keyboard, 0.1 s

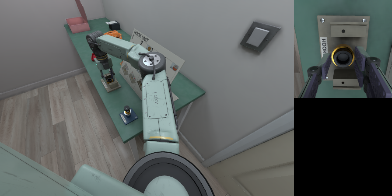R -250 492 584, 0 100 0, 84 0 55, 42. Base. Head 22 50. Camera 1324, 0 77 64, 100 0 0

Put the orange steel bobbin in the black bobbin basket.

> r4
